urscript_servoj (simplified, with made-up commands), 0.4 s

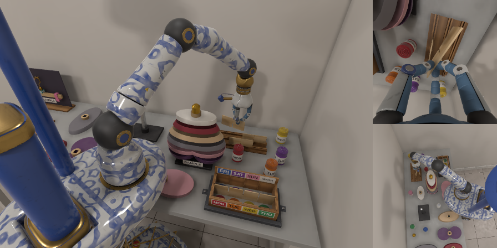R joints 5 47 -16 81 15 54 -30, 589 -141 152, 1 0 -100, 100 9 1, 0, tips 0 -9 146, 6 4 145, -4 4 146. Torso joints 578. Base. Camera -186 -475 740, 62 51 -60, 63 -78 -2
servoj([0.0788, 0.8123, -0.2870, 1.4207, 0.2608, 0.9391, -0.5274])
rq_move(255)
set_thumb([0.000, -0.009, 0.146])
set_index([0.006, 0.004, 0.145])
set_middle([-0.004, 0.004, 0.146])
set_torso([0.578])
set_base([0.000, 0.000, 0.0000])

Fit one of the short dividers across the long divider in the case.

servoj([0.1506, 0.6923, -0.3634, 1.6201, 0.3014, 0.8864, -0.4316])
rq_move(214)
set_thumb([0.000, 0.015, 0.131])
set_index([-0.018, -0.010, 0.124])
set_middle([0.019, -0.012, 0.124])
